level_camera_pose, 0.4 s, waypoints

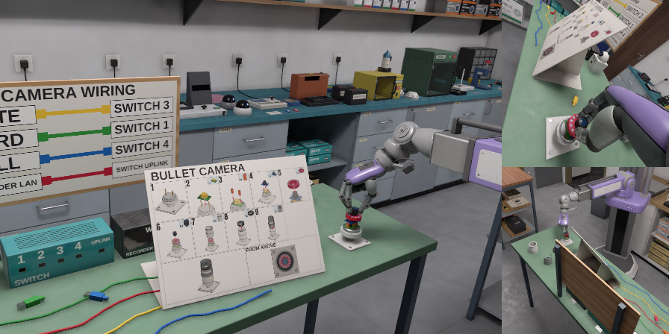R 315 504 1108, 1 100 -1, -100 1 8, 14, tips 15 33 122, 23 63 123, 6 61 122, -8 28 66, -17 31 57. Base. Camera 604, 3 35 94, 100 -8 0
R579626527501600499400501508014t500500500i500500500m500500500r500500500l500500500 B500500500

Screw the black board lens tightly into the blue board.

R579626527500600499442500582001t501511496i499494499m500495498r500500498l501500501
